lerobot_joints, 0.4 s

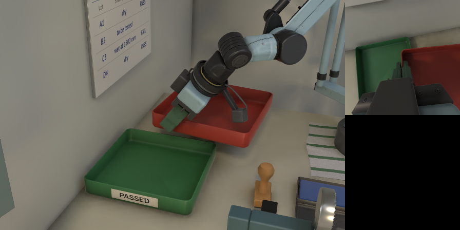R joints 8 21 135 -29 67 45, 433 -159 994, 32 -50 -81, -75 -65 10, 7. Camera 760 482 1374, -41 -79 -45, -89 46 1
{"j1.pos": 8.3, "j2.pos": 21.3, "j3.pos": 134.9, "j4.pos": -28.8, "j5.pos": 67.1, "j6.pos": 44.9, "grip.pos": 7}

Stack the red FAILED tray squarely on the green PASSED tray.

{"j1.pos": 2.9, "j2.pos": 35.8, "j3.pos": 126.2, "j4.pos": -28.7, "j5.pos": 66.9, "j6.pos": 44.6, "grip.pos": 0}
